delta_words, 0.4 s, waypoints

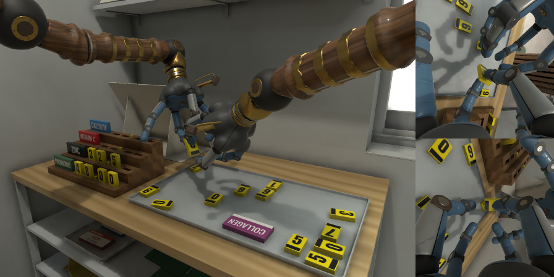R -12 239 729, -46 60 65, 35 -55 76, 53, tips 0 -37 178, 36 -1 178, -1 36 178, -37 0 179. L -54 227 780, 20 81 -55, 48 -57 -67, 7, tips 0 13 179, 129 0 171, 0 -14 178, -130 0 169. Base. Camera 377, -1 28 96, 100 2 0

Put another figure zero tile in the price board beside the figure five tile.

R left 1 tipaway 0 open 1t500500500i501501501m501501501r500500500 L left 27 up 7 away 1 tipaway 13 cw 2 tipleft 3 close 7t500494497i493500503m500509495r512500507 B500500500
